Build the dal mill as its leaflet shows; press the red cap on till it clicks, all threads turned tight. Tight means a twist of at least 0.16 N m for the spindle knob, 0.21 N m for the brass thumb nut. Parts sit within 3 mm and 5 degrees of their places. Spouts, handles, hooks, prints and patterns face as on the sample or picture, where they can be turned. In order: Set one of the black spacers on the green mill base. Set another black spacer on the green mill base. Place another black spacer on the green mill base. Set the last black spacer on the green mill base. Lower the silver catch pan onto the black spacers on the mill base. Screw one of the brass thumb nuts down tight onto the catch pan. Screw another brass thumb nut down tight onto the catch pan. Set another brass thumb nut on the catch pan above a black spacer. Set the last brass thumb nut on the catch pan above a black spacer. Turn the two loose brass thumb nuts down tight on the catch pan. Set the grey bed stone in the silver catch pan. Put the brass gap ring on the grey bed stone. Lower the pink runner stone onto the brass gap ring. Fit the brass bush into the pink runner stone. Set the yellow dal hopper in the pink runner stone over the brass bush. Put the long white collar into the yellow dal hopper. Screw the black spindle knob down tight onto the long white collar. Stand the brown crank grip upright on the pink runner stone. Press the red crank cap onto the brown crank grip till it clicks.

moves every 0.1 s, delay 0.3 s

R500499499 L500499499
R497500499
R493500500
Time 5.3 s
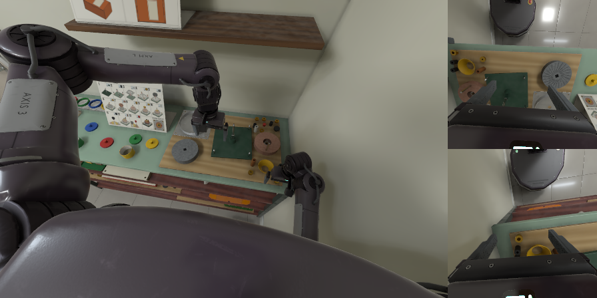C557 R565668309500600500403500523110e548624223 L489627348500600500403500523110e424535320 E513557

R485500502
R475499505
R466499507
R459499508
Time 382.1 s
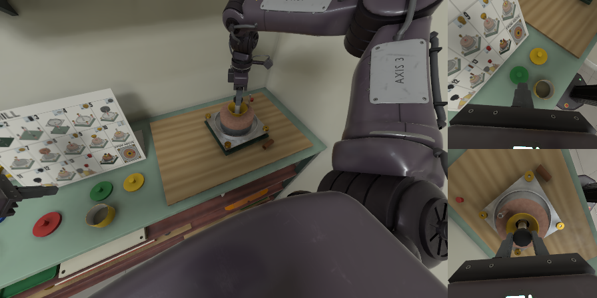C554 R517597382500600500482500402038e567517327 L378607292527587542584500445000e378544189 E473554

R500500499500553500500e495499501
R500500500500553501500
R500500500500550501511e498505503
R500500500500536500500
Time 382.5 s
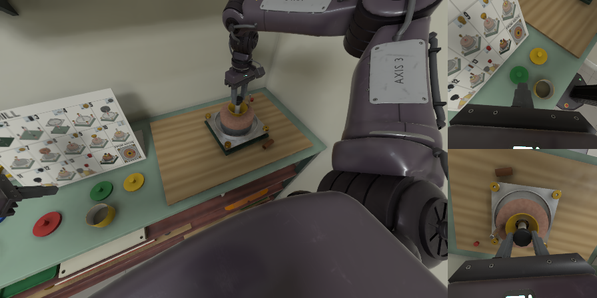C554 R517597382500600500416500445038e568517328 L378607292527587542584500445000e378544189 E473554

R500500500500520500500
R501500500500509501500
R502500499
hold
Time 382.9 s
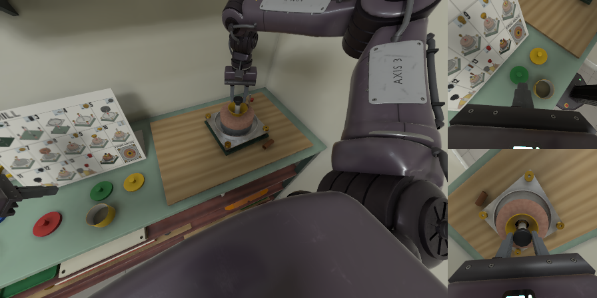C554 R517597382500600500401500515041e568518328 L378607292527587542584500445000e378544190 E473554

hold
hold
hold
hold
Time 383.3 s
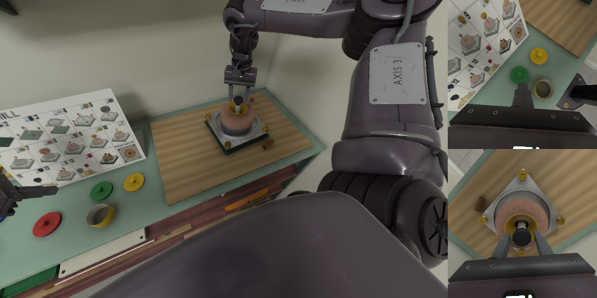C554 R517597382500600500402500520049e569519328 L378607291527587542584500445000e378544189 E473554

R501499499500494500500
R501499499500486500500
R501500499501470500500
R501500499501455500500
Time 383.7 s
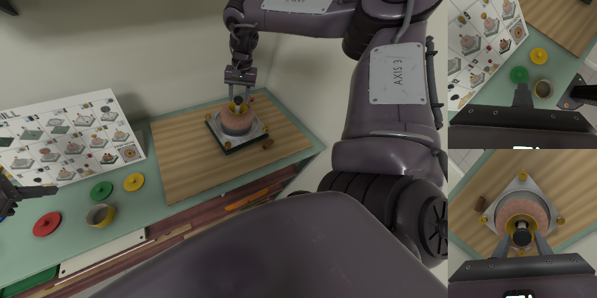C554 R517597382500600500402500519049e569519328 L378607292527587542584500445000e378544189 E473554

R501499499500449500500e492491498
R501499499500447500500
R501499499500447500500
R501500499500448500500e492491497
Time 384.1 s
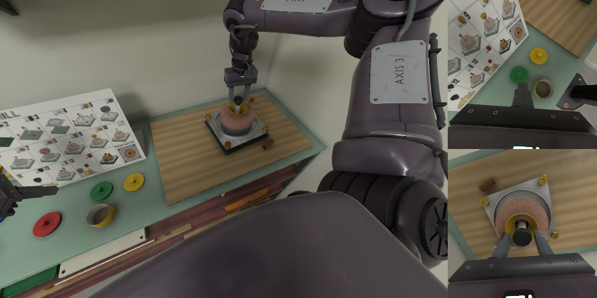C554 R517597382500600500406500466049e568518328 L378607292527587542584500445000e378544189 E473554

R501500499500447500500
R501499499500447500500
R501499499500448500500e495498499
R501499500500448500500e498502501
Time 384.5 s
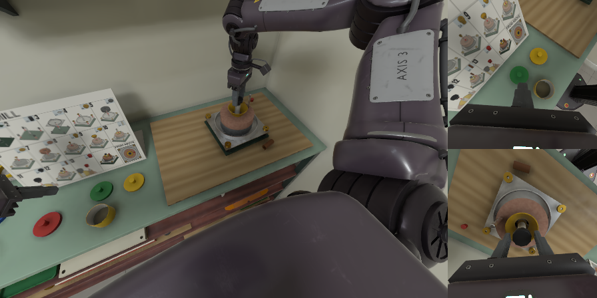C554 R517598382500600500460500408049e566513326 L378608292527587542584500445000e378544189 E473554

R501500499500447500500
R502500499500447500500e497500501
R501499499500447501500
R501500499500448501500e498503502
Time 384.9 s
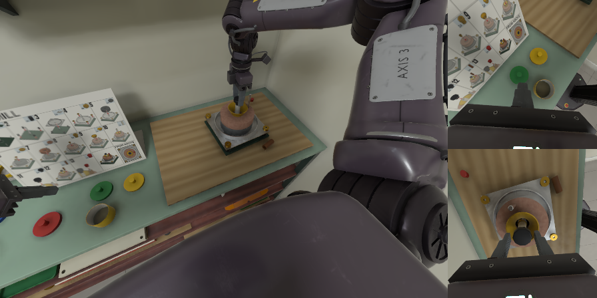C554 R517597382500600500539500408049e565512325 L378608292527587542584500445000e378544189 E473554

R501500499501448500500
R502500499500447500500e497503502
R501499499500447500500
R501499499500448500500e497502502
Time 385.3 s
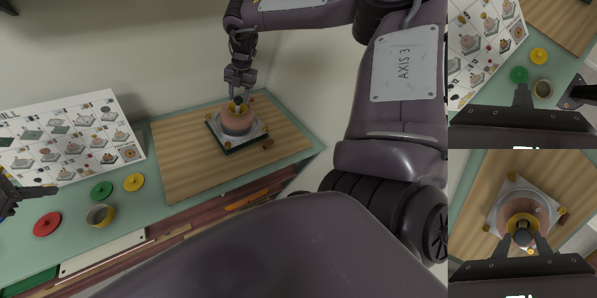C554 R517597382500600500597500475049e565511325 L378608292527587542584500445000e378544189 E473554

R501499499500447500500
R502500499500447500500e497501501
R501499499500447500500e498503502
R501500499500448500500
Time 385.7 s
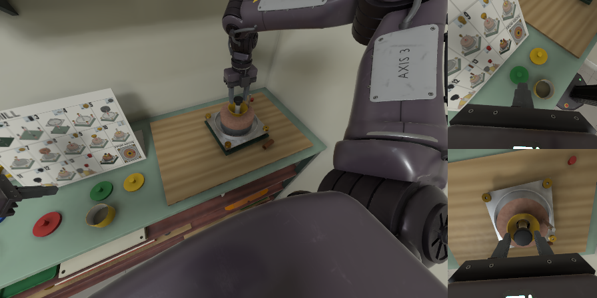C554 R517597382500600500585500553049e565511325 L378607292527587542584500445000e378544189 E473554

R502500500500448501500e498502502
R501499499500447501500
R501500499500447500500e497502502
R501499499500450500480
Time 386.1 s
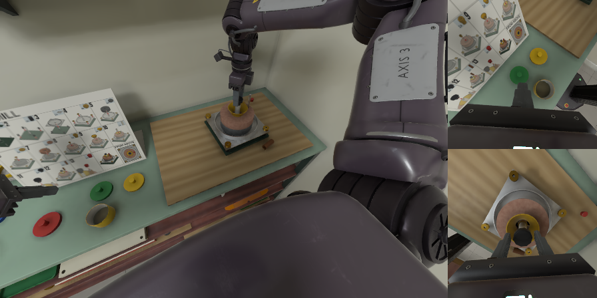C554 R517597382500600500520500598049e566511325 L378608292527587542584500445000e378544189 E473554

R501500499500464500500
R501499499500481500500
R501499499500497500500
R501499500500511500500
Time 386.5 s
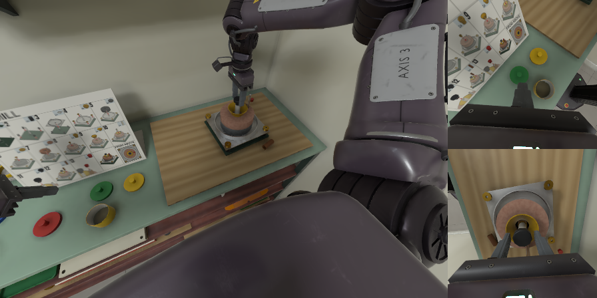C554 R517597382500600500455500590049e565511325 L378608292527587542584500445000e378544189 E473554

R502500500500530500500
R502500499500546500500
R502500499500552500500
R502500499500552500500
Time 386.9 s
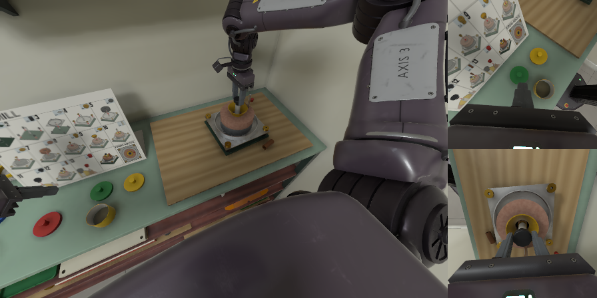C554 R517597382500600500459500591039e565511325 L378608292527587542584500445000e378544189 E473554

R502500499500553500500
R502500498500553500500
R502500498500553500500e497503502
R501500498500553500500e495499500
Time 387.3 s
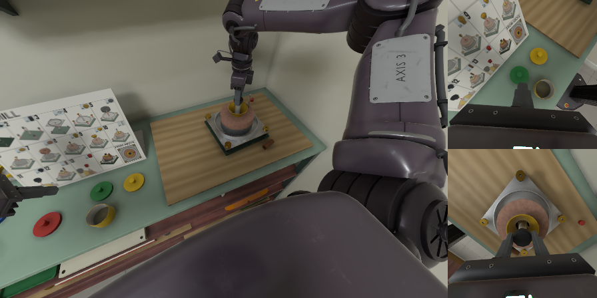C554 R517597382500600500536500593038e567515326 L378608291527587542584500445000e378544189 E473554

R501500498500553500500
R501500498500552500500e496500501
R501500498500552500500
R501500497500553500500e495499501
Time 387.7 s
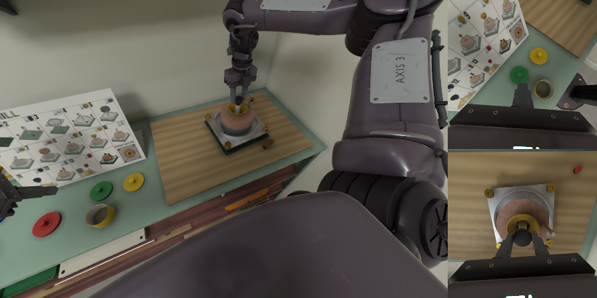C554 R517597382500600500593500538038e568517327 L378607291527587542584500445000e378544189 E473554

R501500497499553500500
R500500498499553500500e495501502
R500500498500552500500e495499501
R500500498500552500500e496501502
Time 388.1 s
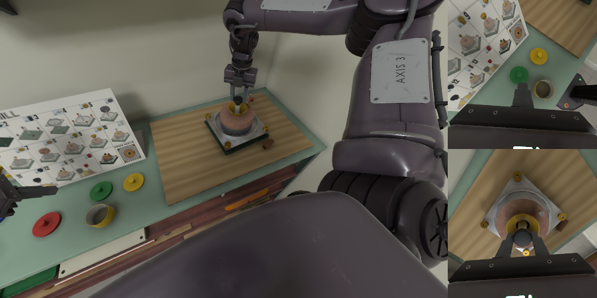C554 R518597382500600500586500450038e568517327 L378607291527587542584500445000e378544189 E473554

R500500498500553500500e496500501
R499500498500553501500
R499500498500553501500e496500501
R499500499500553501500
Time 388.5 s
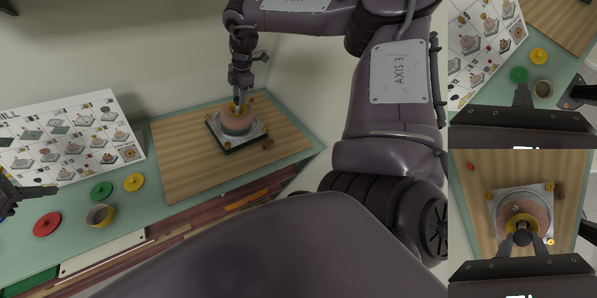C554 R518598382500600500533500405038e568517327 L378608292527587542584500445000e378544189 E473554

R499500499500552501500e496500501
R499500499500553501500
R499500500500553500500e497503502
R500500500500553501500e496498500
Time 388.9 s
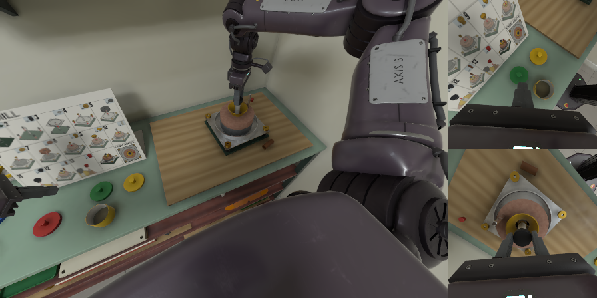C554 R518597382500600500454500411038e568517328 L378607292527587542584500445000e378544189 E473554

R500500500501552501500
R500500500500550500511
R500500500500536500500
R500500500501520500500
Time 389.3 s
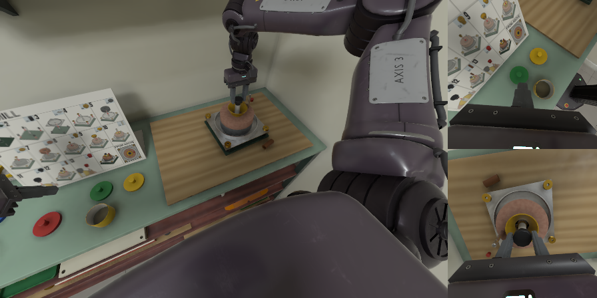C554 R517597382500600500404500473038e568517328 L378607292527587542584500445000e378543190 E473554

R501500500501509500500
hold
hold
R501499499
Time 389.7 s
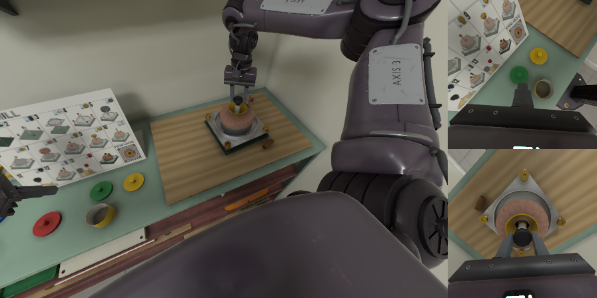C554 R517597382500600500402500519044e568519329 L378607292527587542584500445000e378544190 E473554

hold
hold
hold
R501500499500494501500e496496500
R501500499500486501500
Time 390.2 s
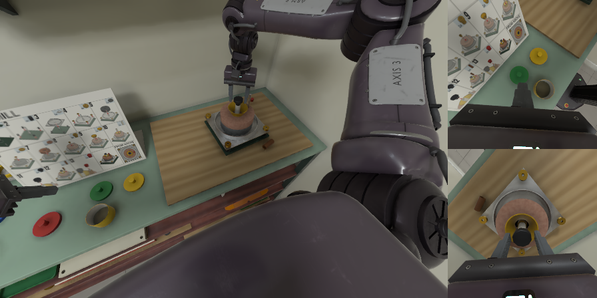C554 R517597382500600500402500520049e569520328 L378607292527587542584500445000e378544189 E473554

R501499499500470500500
R501499499500455500500
R501499499500448500500e493492498
R502500499500447500500
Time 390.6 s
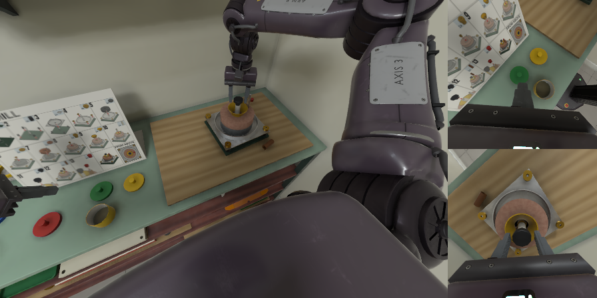C554 R517598382500600500400500495049e568518328 L378608292527587542584500445000e378544189 E473554

R501500499500448500500
R501499499500447500500e492491497
R501499499500447500500
R501499499501448500500
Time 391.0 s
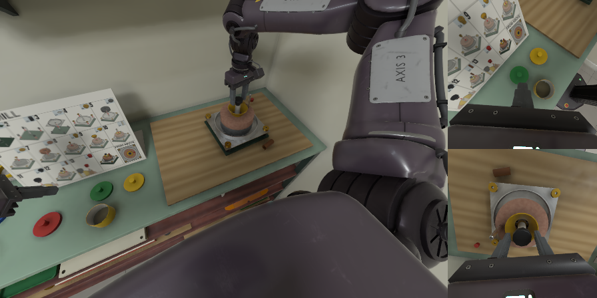C554 R517598382500600500434500425049e567515327 L378608292527587542584500445000e378544189 E473554

R501500499500448500500e495499500
R502499499500447500500
R502500500500447500500e497500500
R501500499500448500500e497502502
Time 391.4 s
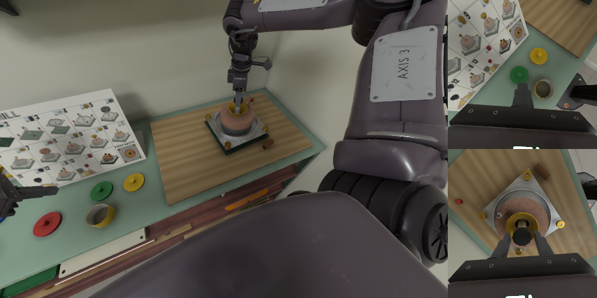C554 R517597382500600500510500400049e566512325 L378608292527587542584500445000e378544189 E473554

R501500499500447500500
R501499499500447500500e498503502
R501499499500447500500
R501500499500448500500e497501501
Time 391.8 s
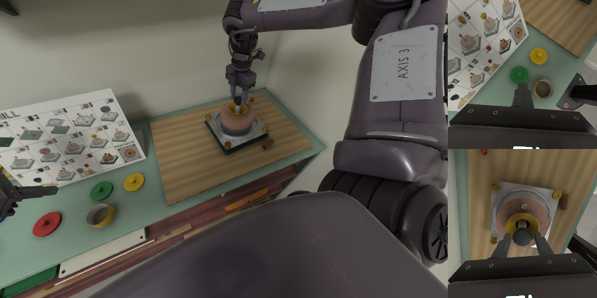C554 R517598382500600500579500439049e565511325 L378607292527587542584500445000e378544189 E473554

R501499499500448501500
R501500499500447501500e498502502
R501499499500447500500
R502500499500448500500e496502502
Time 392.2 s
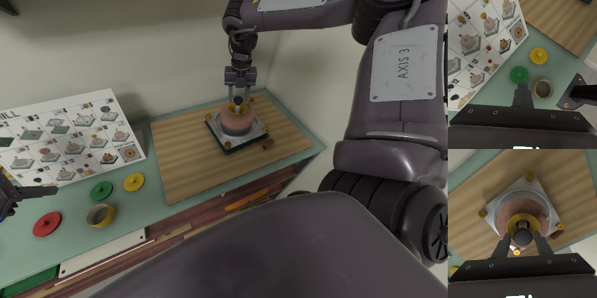C554 R517598382500600500599500515049e565511325 L378608292527587542584500445000e378544189 E473554

R501499499500448500500e499504502
R501500499500447500500
R501500500500447500500e497501501
R501499499500447500500
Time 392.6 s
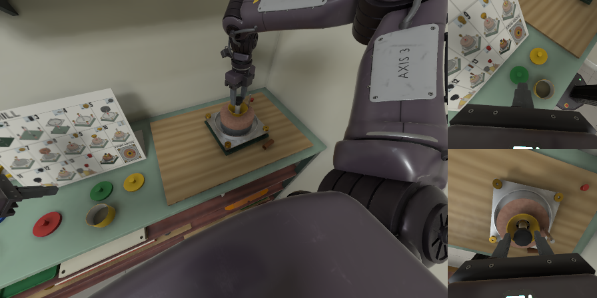C554 R517597382500600500557500582049e566512325 L378608292527587542584500445000e378544189 E473554

R502500499500447500500e498503502
R501499499500450500480
R502500499500465500500
R501499499500480500500
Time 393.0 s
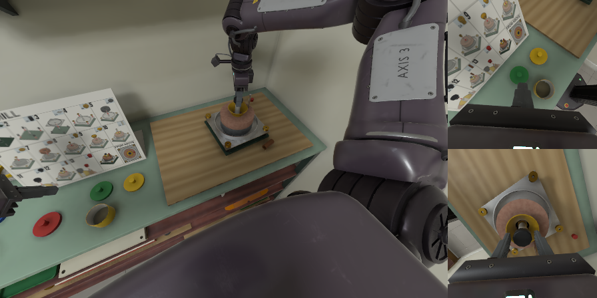C554 R517597382500600500479500598049e565511325 L378607292527587542584500445000e378544189 E473554

R501499499500491500500
hold
hold
hold
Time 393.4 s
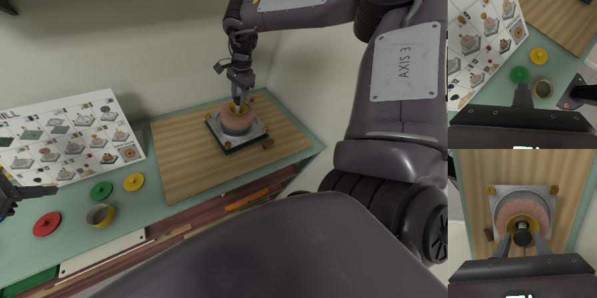C554 R517597382500600500445500584040e565510324 L378607292527587542584500445000e378544189 E473554

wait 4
R501499500
hold
hold
R501499500500506501500
R501499500500514501500
R501499500500530500500
R501499500500546500500
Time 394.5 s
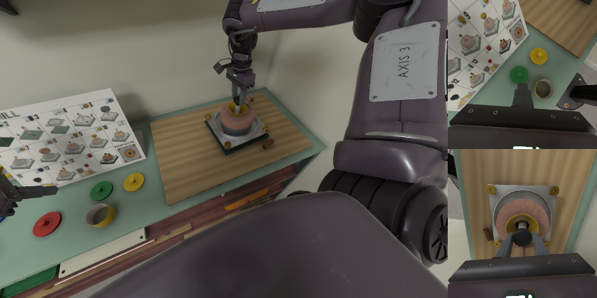C554 R517597382500600500445500583038e565510325 L378607292527587542584500445000e378544189 E473554

R501499500501553500500
R501499500501554500500
R501499500500553500500
R501499499500553500500
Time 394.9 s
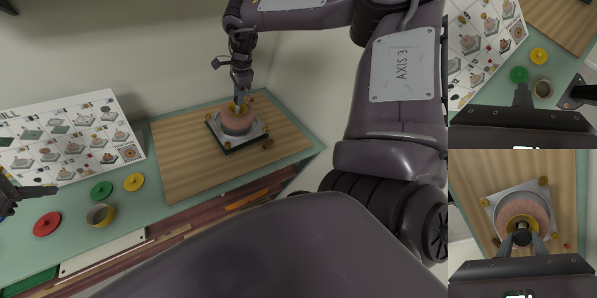C554 R517597382500600500496500600038e566514326 L378607292527587542584500445000e378544189 E473554

R501499499501554500500e499503502
R501499499501553500500e497498500
R501499499500553500500
R501499499500554500500e496500501
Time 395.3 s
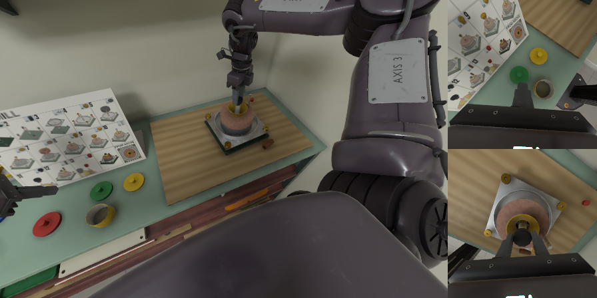C554 R517597382500600500563500577038e567517328 L378607292527587542584500445000e378544189 E473554

R501499499500554500500
R501499499500553500500e496499501
R500499499500553500500
R500499499500553500500e495498500
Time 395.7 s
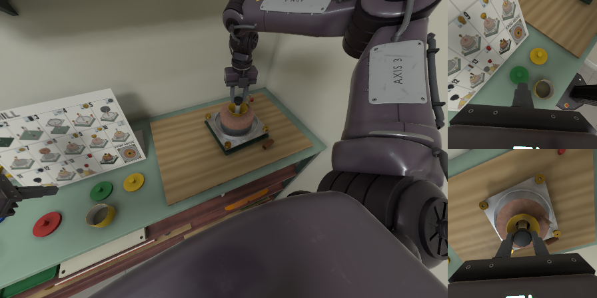C554 R517598382500600500600500496038e568518328 L378607291527587542584500445000e378544189 E473554

R500499499500553500500
R500499499500554500500e495500501
R500499499500554500500e495499501
R500499499500553500500
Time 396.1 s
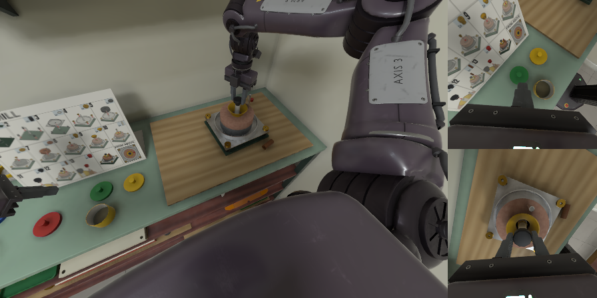C554 R517598382500600500573500431038e568517327 L378608292527587542584500445000e378544189 E473554

R500499499500553500500e496500501
R500499500500554500500
R499499500500554501500e496499501
R500499500500553501500
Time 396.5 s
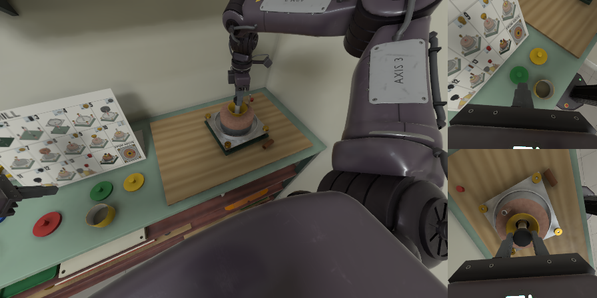C554 R518598382500600500499500400038e568518328 L378607292527587542584500445000e378544190 E473554

R500499500500553500500e496500501
R500499500500551501500e496499500
R500499500501536501500
R500499500501520500500
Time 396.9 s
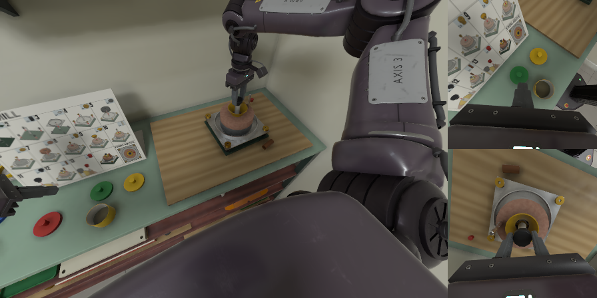C554 R517598382500600500419500441038e567518328 L378608292527587542584500445000e378544190 E473554

R500499501500509501500
hold
R500499501501501500500
hold
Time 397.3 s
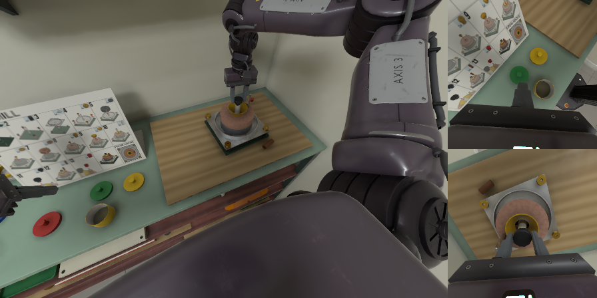C554 R517598382500600500402500482038e568518328 L378607292527587542584500445000e378544190 E473554

hold
R501500499500500500500
hold
hold
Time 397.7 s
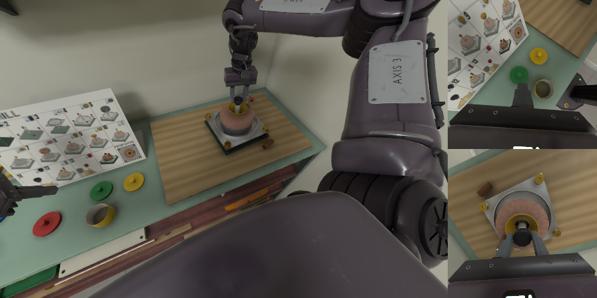C554 R517598382500600500401500485038e567518328 L378607292527587542584500445000e378544190 E473554

hold
hold
hold
hold
hold
R501499499500500500511
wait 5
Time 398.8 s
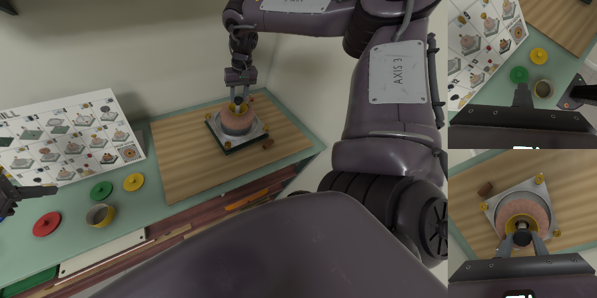C554 R518598382500600500401500485038e568518328 L378607292527587542584500445000e378544189 E473554

hold
R501500500500496500500
R501500500501490501500
R501500500501477501500
R501499499500460500500
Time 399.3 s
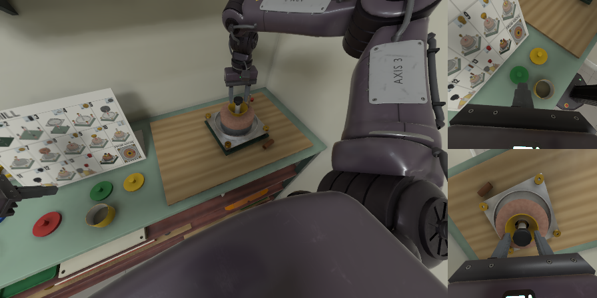C554 R518597382500600500401500485049e568518328 L378607292527587542584500445000e378544189 E473554

R501499499500449500500e491491498
R501500499500447500500
R501499499500447500500
R501499499500446500500e492491497
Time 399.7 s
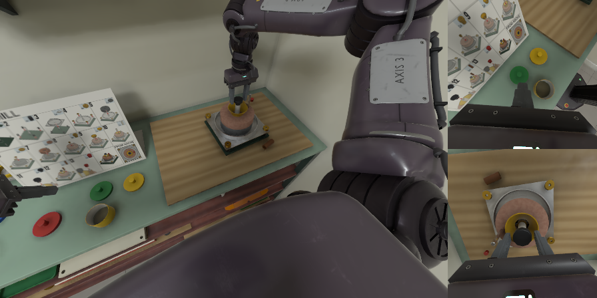C554 R517597382500600500419500442049e567516327 L378607292527587542584500445000e378544189 E473554

R501499499501446500500
R501500499500447500500e495498500
R501500499500447500500
R501500500500446500500e496501501
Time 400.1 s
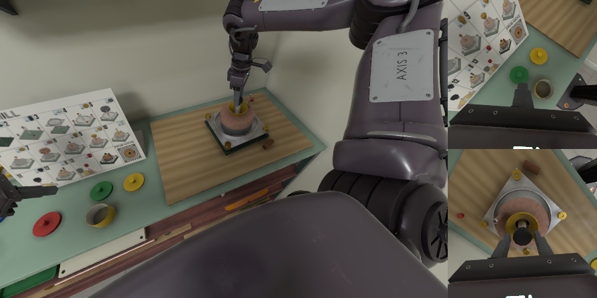C554 R517598382500600500488500401049e566512325 L378607292527587542584500445000e378544189 E473554

R501499499500446500500e498504502
R502500499500447500500
R502500499500447500500e497501501
R501499499500446500500
